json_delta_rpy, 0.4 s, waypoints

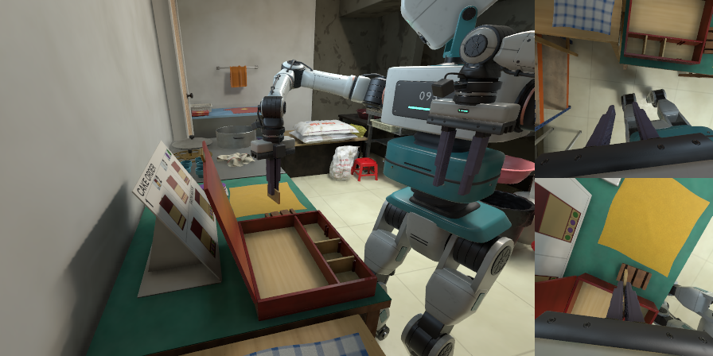R 464 -251 899, 1 0 -100, -100 -1 -1, 5. L 270 160 1028, 0 0 -100, 0 -100 0, 40. Base. Camera 844 429 1260, -43 -82 -38, -88 48 -2

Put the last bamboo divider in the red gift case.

{"right": {"position": {"x": -28.3, "y": 62.0, "z": 38.0}, "rotation": {"roll": -2.2, "pitch": -0.6, "yaw": 30.9}, "grip": 0.00}, "left": {"position": {"x": 0.1, "y": 0.2, "z": 0.2}, "rotation": {"roll": 0.0, "pitch": -0.1, "yaw": 0.0}}}
